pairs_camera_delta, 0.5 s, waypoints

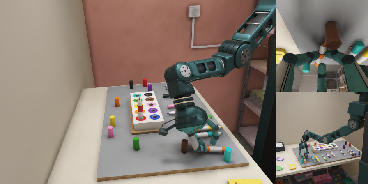R 214 167 698, 51 77 39, 35 -60 72, 21, tips 0 -16 149, 14 8 155, -21 12 153. Camera 498, -6 -91 -41

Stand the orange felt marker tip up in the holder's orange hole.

position x=-19 y=-72 z=+21 rotation rx=-1.6 ry=-13.0 rz=+15.2 grip=-13 thumb thumb_x=+0 thumb_y=+9 thumb_z=+3 index index_x=-8 index_y=-4 index_z=-4 middle middle_x=+0 middle_y=+0 middle_z=+0
